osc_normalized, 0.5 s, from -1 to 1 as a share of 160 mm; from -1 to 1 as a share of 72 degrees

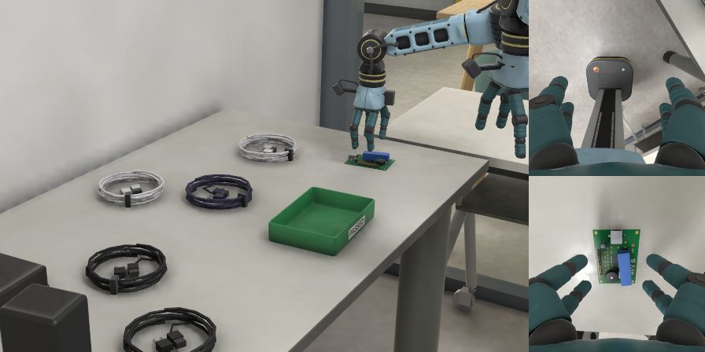R 341 -687 54, 0 0 -100, -62 -78 0, 67, tips 19 -41 127, 19 42 127, -19 41 126, -19 -42 127. L 343 -65 283, 0 0 -100, 0 -100 0, 112, tips 19 66 131, 19 -66 131, -19 -66 131, -19 66 131. Camera 1026 1110 743, -22 -90 -38, -97 23 1

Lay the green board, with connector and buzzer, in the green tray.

[0.006, -0.001, -0.193, 0.000, 0.000, 0.000, -0.19, 0.000, 0.000, 0.000, 0.000, 0.000, 0.000, 0.000, 0.000, 0.000, 0.000, 0.000, 0.000, 0.000, 0.000, 0.000, 0.000, 0.000, 0.000, -1.00, 0.000, 0.000, 0.000, 0.000, 0.000, 0.000, 0.000, 0.000, 0.000, 0.000, 0.000, 0.000]
